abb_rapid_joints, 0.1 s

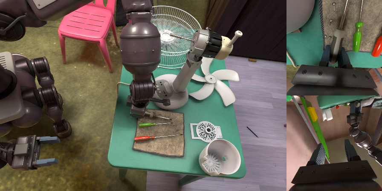R joints 90 28 -81 107 -39 -29 -84, 558 233 828, 32 95 -1, -95 32 0, 56. L joints 38 118 -49 112 102 -39 69, 512 556 757, 0 0 -100, 80 -59 0, 25. Torso joints 90. Camera 788 368 1447, -42 30 -86, 43 90 10
T_ROB_R: MoveAbsJ [89.8,27.8,-81.3,107.2,-39.3,-29.1,-84.0], vmax, fine, tool0;
T_ROB_R: g_MoveTo 56.0;
T_ROB_L: MoveAbsJ [37.7,117.6,-49.1,112.3,101.7,-39.0,69.2], vmax, fine, tool0;
T_ROB_L: g_MoveTo 24.5;
Set_torso [89.7];

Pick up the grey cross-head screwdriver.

T_ROB_R: MoveAbsJ [89.7,27.8,-81.3,107.2,-39.4,-29.1,-84.0], vmax, fine, tool0;
T_ROB_L: MoveAbsJ [38.4,119.9,-49.3,113.1,104.4,-39.2,67.5], vmax, fine, tool0;
T_ROB_L: g_MoveTo 0.0;
